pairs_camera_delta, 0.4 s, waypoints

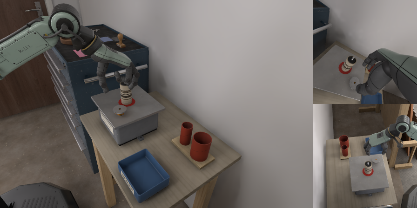R -137 -65 687, -2 82 57, 90 -23 36, 68, tips 19 12 149, 31 100 150, 8 100 150, -13 49 78. Camera 593, 3 -82 -57

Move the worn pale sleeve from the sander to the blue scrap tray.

position x=+7 y=-41 z=+27 rotation rx=-0.1 ry=-0.6 rz=+0.0 grip=+1 thumb thumb_x=+0 thumb_y=+0 thumb_z=+0 index index_x=+0 index_y=+0 index_z=+0 middle middle_x=+0 middle_y=+0 middle_z=+0 ring ring_x=+0 ring_y=-1 ring_z=+1
